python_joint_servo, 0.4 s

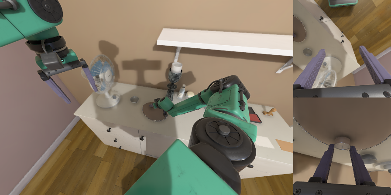R joints 78 83 -133 102 -7 -27 114, 460 -419 862, 62 -18 -77, 27 96 0, 36. L joints 125 6 -94 76 124 -98 70, 449 -41 1237, 0 0 -100, 0 100 0, 80. Torso joints 846. Camera 114 -54 1478, 52 -45 -73, -65 -76 0
right.servo_j([1.355, 1.447, -2.322, 1.772, -0.119, -0.478, 1.988])
right.gripper.move(0.036)
left.servo_j([2.184, 0.108, -1.649, 1.319, 2.165, -1.714, 1.229])
left.gripper.move(0.080)
torso.move(0.846)

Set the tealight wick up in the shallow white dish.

right.servo_j([1.405, 1.485, -2.313, 1.841, -0.004, -0.510, 1.849])
right.gripper.move(0.032)
left.servo_j([2.185, 0.110, -1.649, 1.320, 2.166, -1.713, 1.229])
